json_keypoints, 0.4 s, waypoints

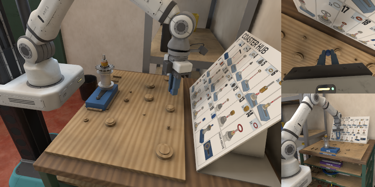R 661 -115 928, 1 0 -100, 46 -89 0, 16. Camera 618 -668 1241, -11 84 -52, 99 16 4
{"arm": {"points": [660.8, -114.8, 1048.1, 653.0, -99.0, 928.0, 669.7, -131.0, 928.2]}}

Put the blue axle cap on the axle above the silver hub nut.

{"arm": {"points": [536.1, -110.6, 1128.6, 529.6, -97.3, 1008.6, 543.6, -124.1, 1008.7]}}
